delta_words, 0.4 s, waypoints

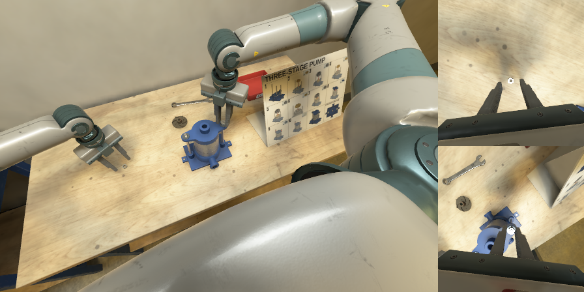R 15 505 395, 0 100 0, 92 1 -40, 23. L -384 640 297, 0 100 0, 62 0 78, 50. Base. Head -28 60. Camera 685, 0 86 50, 100 0 0

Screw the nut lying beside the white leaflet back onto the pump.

R right 1 down 1 ccw 61 L right 0 B500500500 E500500
